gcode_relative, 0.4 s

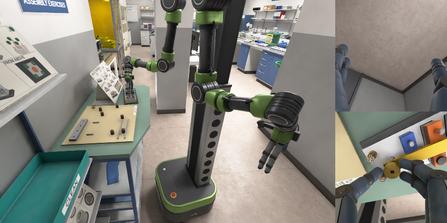R 373 -439 101, 0 0 -100, -36 -93 0, 26, tips 0 -22 145, 12 21 147, -12 21 146. L -59 576 210, -4 6 -100, -95 -33 2, 126, tips 0 75 145, 12 -74 147, -12 -74 147. Base. Camera 447 871 649, -26 -82 -51, -96 29 2

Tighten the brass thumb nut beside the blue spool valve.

T1 G91 G1 X-0.3 Y0.4 Z0.3 A-0.2 B0.3 C-0.9 S20.1
T1 M100 (thumb) 0.0 5.3 -0.1
T1 M100 (index) 0.0 -4.8 0.1
T1 M100 (middle) 0.0 -4.9 0.1
T2 G91 G1 X-0.3 Y0.3 Z-0.2
